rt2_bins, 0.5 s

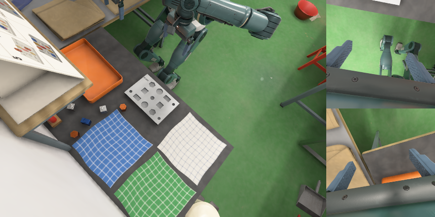R 403 -106 158, 0 0 -100, 0 100 0, 110. L 356 270 237, 0 0 -100, 0 -100 0, 110. Base. Camera 816 556 800, -35 -16 -92, -72 67 16

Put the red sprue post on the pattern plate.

0 128 128 128 128 128 128 0 128 128 128 128 128 128 0 140 138 136
